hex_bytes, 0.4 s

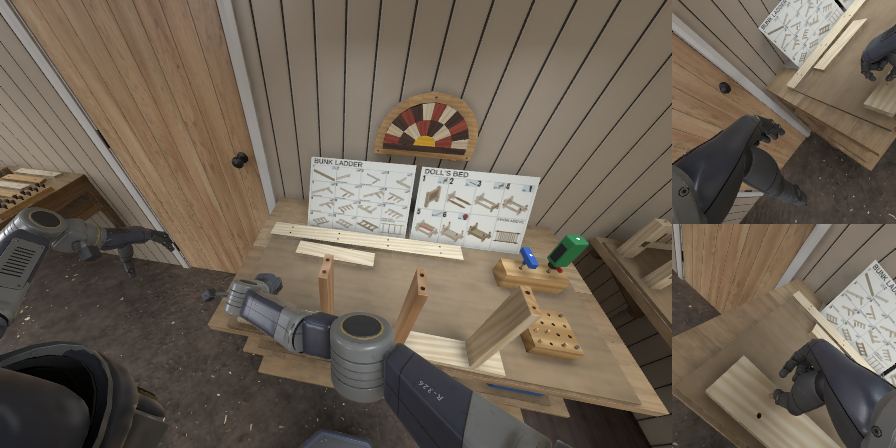R -216 695 389, 0 100 0, 1 0 100, 9, tips 12 30 124, 15 64 125, 6 44 74, -9 40 65, -21 39 59. L -515 543 424, 0 100 0, -51 0 -86, 92, tips 15 7 124, 21 -100 125, 4 -101 125, -12 -101 122, -27 -98 106. Base. Head 10 44. Camera 1576, 0 69 72, 100 0 0

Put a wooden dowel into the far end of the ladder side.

840813631800800800EC88128028078008008008008008008008008008008008009435CF91D8758387B539080279980480C83980280184380080185A80080080D800800800800800800
